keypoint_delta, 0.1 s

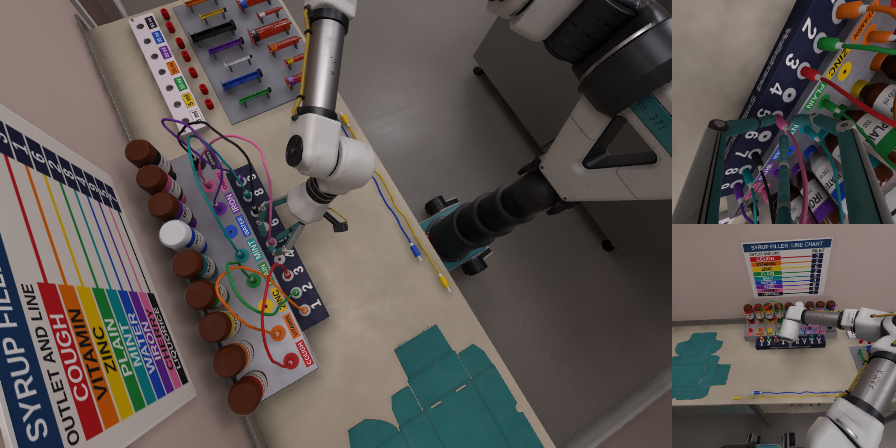R -100 711 155, -51 81 -28, -72 -58 -39, 29, tips 0 -21 200, 18 10 200, -19 10 200. Base. Camera 784, 6 96 26, 100 -7 0

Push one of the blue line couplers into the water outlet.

R515484509497498497504503501t500500500i500500500m501500500 B500500500
